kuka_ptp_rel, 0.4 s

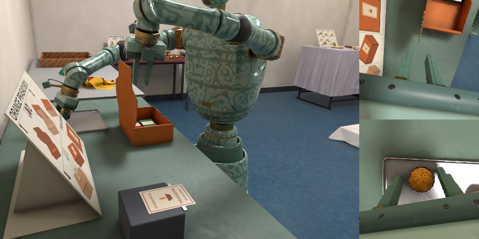R joints 90 21 -95 37 -120 63 15, 752 -286 26, 42 -7 -91, -15 -99 0, 66. L joints 114 9 -95 37 -106 114 -126, 658 107 252, -3 -23 -97, -89 45 -8, 24. Torso joints 248. Base. Camera 1199 737 428, -71 -62 -34, -67 74 4

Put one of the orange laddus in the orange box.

R: PTP_REL {A1 0.01, A2 0.17, A3 -0.02, A4 0.32, A5 -0.05, A6 0.04, A7 0.14}
R: GRIP(42.5)
